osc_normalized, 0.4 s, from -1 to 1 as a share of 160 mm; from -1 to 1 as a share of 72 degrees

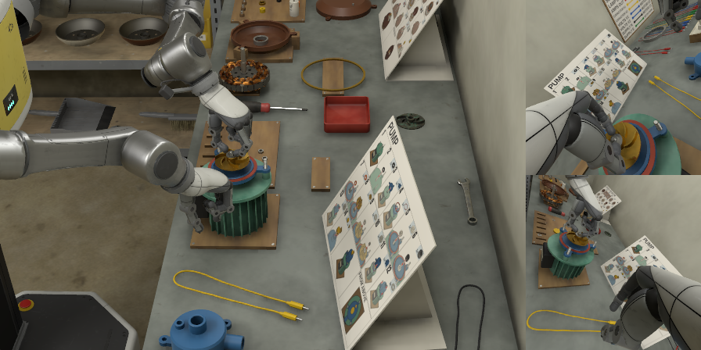R 576 -327 225, 0 0 -100, 72 70 0, 13, tips 15 30 134, 16 71 135, 7 47 81, -11 43 72. L 592 -46 185, -1 -1 -100, -90 43 0, 5, tips 17 -36 121, 18 -67 123, 7 -47 75, -11 -45 67. Base. Camera 798 -1569 1246, -7 80 -59, 100 6 -4

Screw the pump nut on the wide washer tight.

[0.000, -0.006, -0.001, 0.000, 0.000, 0.000, 0.75, 0.000, 0.000, 0.000, 0.000, 0.000, 0.000, 0.000, 0.000, 0.000, 0.000, 0.000, 0.000, -0.002, -0.006, 0.004, -0.003, 0.000, 0.474, 0.92, -0.001, -0.010, 0.000, 0.001, 0.012, -0.005, 0.000, 0.000, 0.016, 0.000, 0.003, 0.013, 0.000, 0.000, 0.000]
